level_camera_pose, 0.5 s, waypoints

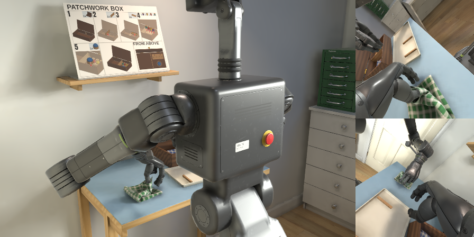R 12 473 1298, -17 98 -13, -79 -22 -57, 27, tips 15 26 124, 24 68 126, 6 68 125, -10 40 66, -21 39 59. L -106 570 1148, -11 99 1, -78 -8 -62, 20, tips 15 -29 125, 24 -64 126, 6 -64 125, -10 -40 66, -21 -39 59. Base. Camera 604, 0 26 97, 100 2 0
R503618574483598487421478443027t500500500i500500500m500500500r500500500l500500500 L473643537489599501422492438020t500500500i500500500m500500500r500500500l500500500 B500500500

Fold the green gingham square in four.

Ri499500500 L478642533498600508422503438020t500501500m500499500
